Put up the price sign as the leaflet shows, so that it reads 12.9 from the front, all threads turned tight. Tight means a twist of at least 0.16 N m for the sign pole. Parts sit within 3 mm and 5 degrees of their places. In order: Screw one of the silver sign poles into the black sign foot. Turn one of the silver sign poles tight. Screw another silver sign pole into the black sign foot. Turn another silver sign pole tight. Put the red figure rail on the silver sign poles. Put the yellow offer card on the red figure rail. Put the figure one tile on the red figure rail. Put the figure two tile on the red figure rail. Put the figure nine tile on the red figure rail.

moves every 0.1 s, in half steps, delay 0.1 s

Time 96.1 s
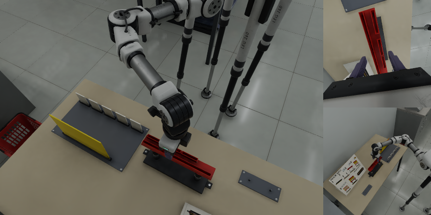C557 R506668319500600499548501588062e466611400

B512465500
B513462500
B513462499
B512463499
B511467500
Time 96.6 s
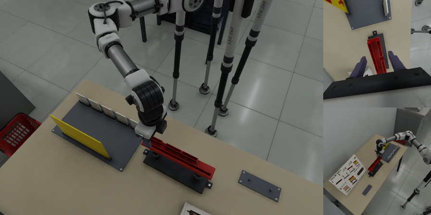C557 R488668330500600499548501588062e449611411

B509472500
B507478500
B505485500
hold
hold
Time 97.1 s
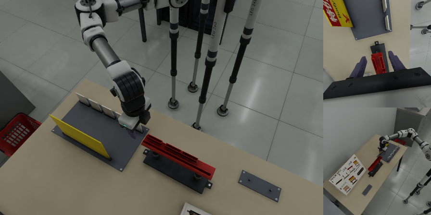C557 R477668337500600499548501588062e437611419

hold
hold
hold
hold
hold
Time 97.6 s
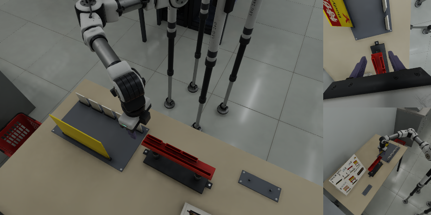C557 R477668336500600499548501588062e437611418

R481500501500500500478
R458500503
R436500506
R422500506
R403500505
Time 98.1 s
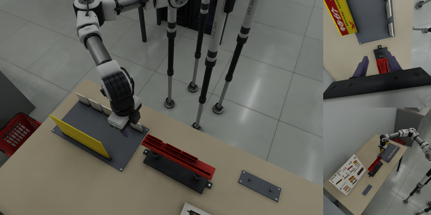C557 R468668337500600499548501588044e435611422

R388502507
R380502509
R378504509
R380506507500500500500
R388508507
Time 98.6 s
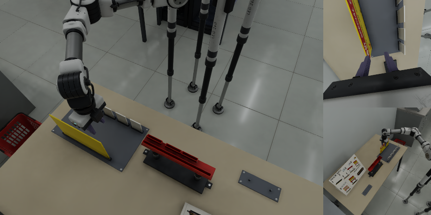C557 R437668339500600499548501588040e430612430

R405510506500500500500
R422512504
R445514504
R466514503
R485510500
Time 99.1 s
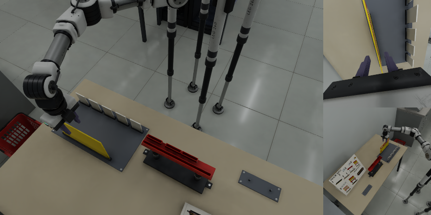C557 R416671341501600499548501588040e429614431

R496504499
hold
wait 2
R500514500502500501500
R499530498
R499544498
